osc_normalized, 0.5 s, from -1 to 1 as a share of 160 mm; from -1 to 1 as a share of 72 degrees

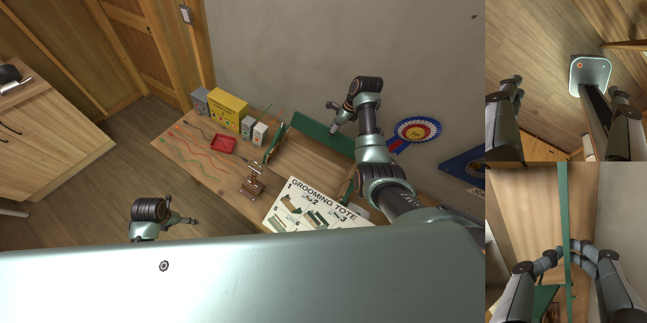R 588 -439 223, 5 -1 -100, 76 -65 4, 3, tips 0 -10 145, 12 10 146, -12 10 146. L 253 254 94, 0 0 -100, 0 -100 0, 126, tips 0 75 145, 12 -74 147, -12 -74 147. Base. Camera 122 -5 807, 50 -3 -87, -6 -100 0

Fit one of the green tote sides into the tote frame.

[0.013, -0.004, -0.037, 0.002, 0.005, 0.001, 1.00, 0.000, 0.000, 0.000, 0.000, 0.000, 0.000, 0.000, 0.000, 0.000, -0.002, -0.001, 0.001, 0.000, 0.000, 0.000, -1.00, 0.000, 0.000, 0.000, 0.000, 0.000, 0.000, 0.000, 0.000, 0.000, 0.000, 0.000, 0.000]
